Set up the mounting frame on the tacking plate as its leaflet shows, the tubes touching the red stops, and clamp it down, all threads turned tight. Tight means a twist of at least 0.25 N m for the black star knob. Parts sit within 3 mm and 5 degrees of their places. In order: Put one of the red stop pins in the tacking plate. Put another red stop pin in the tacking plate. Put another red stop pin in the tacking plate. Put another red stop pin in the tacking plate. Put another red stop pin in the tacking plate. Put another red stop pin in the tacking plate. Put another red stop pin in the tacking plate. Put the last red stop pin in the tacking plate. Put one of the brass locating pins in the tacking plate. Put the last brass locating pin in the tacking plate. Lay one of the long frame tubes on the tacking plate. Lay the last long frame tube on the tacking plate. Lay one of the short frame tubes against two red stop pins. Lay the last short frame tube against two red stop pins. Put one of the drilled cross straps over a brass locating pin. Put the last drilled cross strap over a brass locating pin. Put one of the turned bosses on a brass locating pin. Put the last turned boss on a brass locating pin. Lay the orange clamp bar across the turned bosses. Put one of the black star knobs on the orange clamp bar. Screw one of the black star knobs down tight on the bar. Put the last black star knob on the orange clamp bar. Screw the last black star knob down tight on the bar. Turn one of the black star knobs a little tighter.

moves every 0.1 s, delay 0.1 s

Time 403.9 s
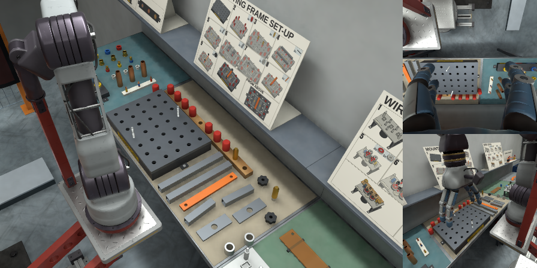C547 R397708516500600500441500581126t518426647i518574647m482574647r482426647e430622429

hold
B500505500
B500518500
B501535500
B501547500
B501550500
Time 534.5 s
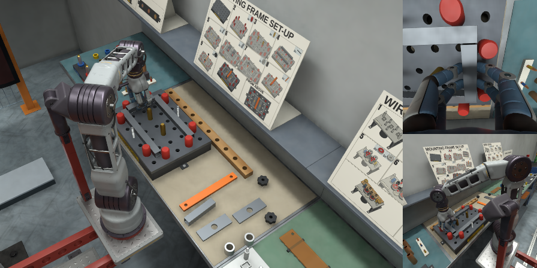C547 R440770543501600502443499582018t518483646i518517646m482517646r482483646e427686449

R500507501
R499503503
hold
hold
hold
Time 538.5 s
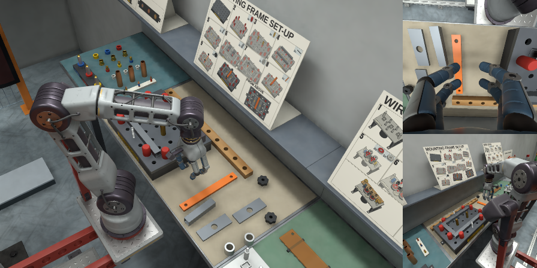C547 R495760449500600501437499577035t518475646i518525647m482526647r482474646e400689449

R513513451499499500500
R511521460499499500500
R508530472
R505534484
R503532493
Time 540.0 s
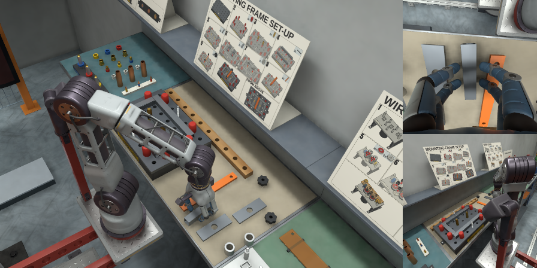C547 R501785428501600500435501576035t518475646i518525647m482526647r482474646e417686453

hold
Rt500501500i500497500m500498500r500501500
Rt500505500i500494500m500495500r500505500
hold
Rt500505500i500494500m500495500r500505500
Rt500505500i500494500m500495500r500505500
Rt500505500i500494499m500495500r500505500
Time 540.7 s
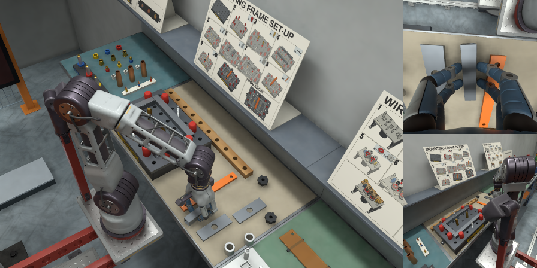C547 R501786428501600500435501576024t518480646i518520647m482521647r482479646e417686453

Rt500499500i500499499m500495500r500501500
Rt500512495i500481492m500484493r500516493
Rt500524488i500465481m500468483r500532483
Rt500533482i500455471m500458473r500543473
Ri500457472
Rt500531483
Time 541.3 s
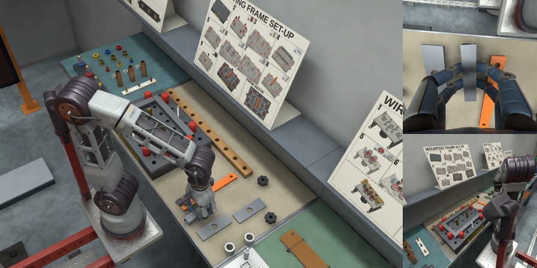C547 R501786428501600500435501576018t518483646i518517646m482517646r482483645e417686453

Rr500541475
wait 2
R498492506500501499500
R495485513
R490480526501501499500
R487479537501502499500
R484477544501502499500
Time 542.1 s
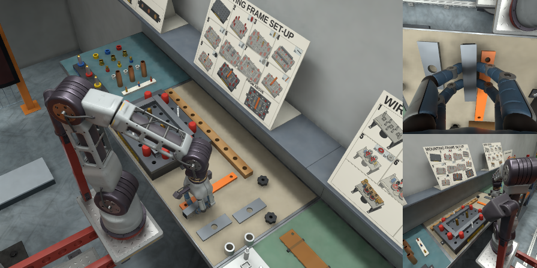C547 R499781434502600500436501577018t518483646i518517646m482517646r482483645e411687454

R483476546501502499500
R482475547502502499500
R482476548502502499500
R482476548502502499500
R483475547502502499500
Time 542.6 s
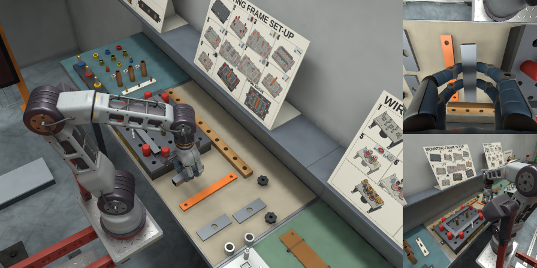C547 R490768458504600501439502579018t518483646i518517646m482517646r482483645e394691446

R483475547503502499500
R483476547503502499500
R483480546502502499500
R485485542502502499500
R488497533
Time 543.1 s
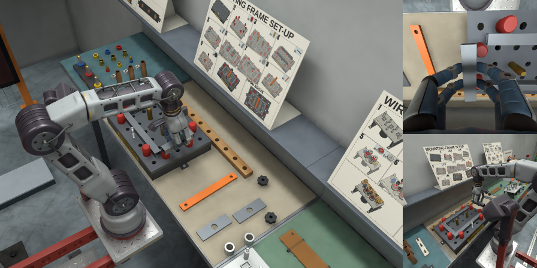C547 R480756483507600503442501581018t518483646i518517646m482517646r482483645e395693430

R492510523502501500500
R495520513
R498523506
R499515503
R500505501
